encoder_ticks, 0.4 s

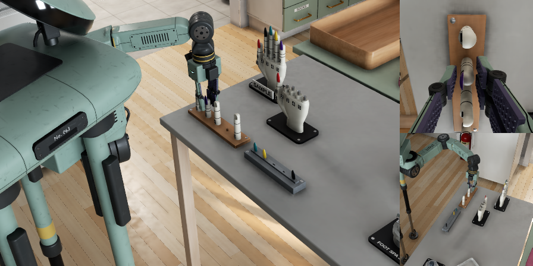R joints -60 99 81 113 78 95 -124, 672 23 64, 0 0 -100, 94 -33 0, 26. Torso joints 591. Base. Camera -509 -884 1034, 63 51 -59, 58 -81 -7
1362,3177,2967,3331,2936,3126,634,26,591,0,0,2048

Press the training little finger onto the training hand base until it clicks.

1362,3175,2970,3332,2939,3124,633,26,591,0,0,2048
